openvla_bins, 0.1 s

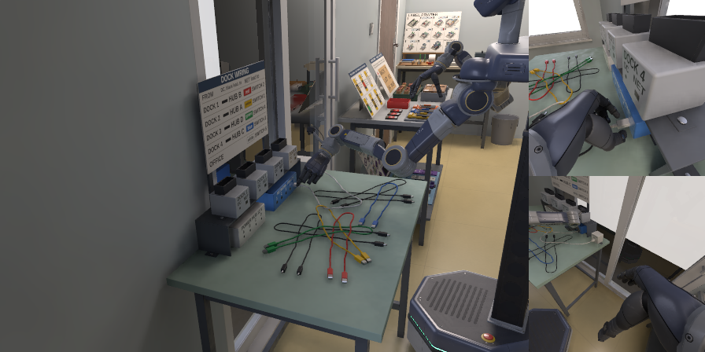R 730 -364 1939, -2 100 1, -98 -2 18, 96, tips 15 -12 123, 21 106 124, 4 106 125, -13 107 122, -28 104 102. L 142 22 1697, -47 74 49, 37 -33 87, 14, tips 15 -27 124, 16 -68 126, 6 -43 74, -10 -41 66, -21 -39 59. Base. Camera 714, -6 -92 -38

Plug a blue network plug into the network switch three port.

128 128 128 128 128 128 255 128 128 128 128 128 128 128 128 128 128 128 128 128 128 128 135 121 122 128 130 129 38 128 128 128 128 128 128 128 128 128 128 128 128 128 128 128 128 128 128
